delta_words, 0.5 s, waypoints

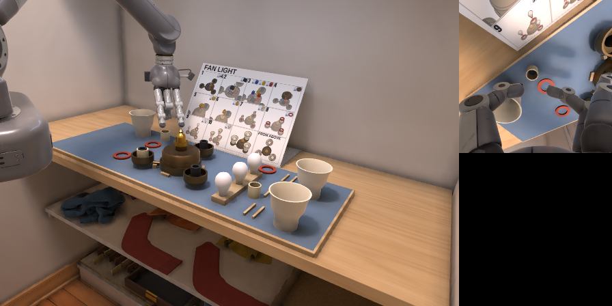R -203 337 1130, 0 100 -1, 35 0 -94, 40, tips 0 -33 158, 30 122 159, 0 30 160, -30 125 157. Base. Camera 440, 2 38 93, 100 -6 0

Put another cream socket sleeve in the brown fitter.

R down 67 away 8 cw 3 open 1t500501500i500504496m500500500r500500500 B500500500
